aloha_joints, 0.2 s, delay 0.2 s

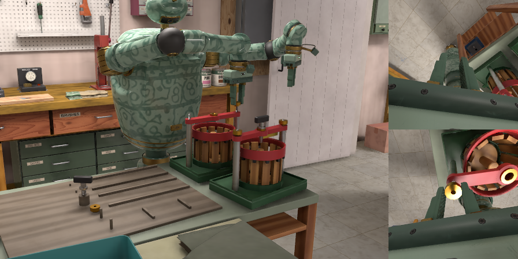R joints 115 -6 -96 85 -104 101 59, 396 106 253, 1 0 -100, -2 -100 0, 29. L joints 100 70 -72 107 152 -141 -63, 432 380 301, -1 0 -100, 41 -91 0, 24. Torso joints 318. Base. Camera 1511 -1031 570, -74 62 -26, 64 77 1
[1.746, 1.216, -1.253, 1.861, 2.651, -2.463, -1.098, 0.22, 1.999, -0.103, -1.675, 1.492, -1.824, 1.768, 1.033, 0.26, 0.318, 0.000, 0.000, 0.000]

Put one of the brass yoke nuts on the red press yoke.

[1.746, 1.216, -1.253, 1.862, 2.651, -2.463, -1.098, 0.22, 1.969, -0.103, -1.689, 1.500, -1.837, 1.741, 1.051, 0.17, 0.318, 0.000, 0.000, 0.000]
